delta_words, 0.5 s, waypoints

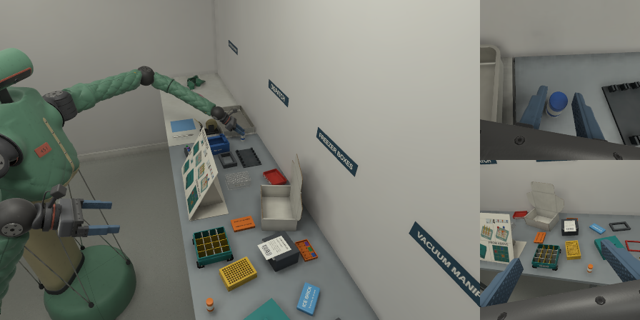R -355 585 547, 80 43 41, 51 -13 -85, 110. L 15 974 1663, 76 64 -5, -7 0 -100, 36. Base. Camera 1042, 0 59 81, 100 0 0

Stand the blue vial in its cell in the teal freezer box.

R left 1 up 1 away 1 tipaway 0 L down 2 away 1 tipaway 0 close 23 B500499500
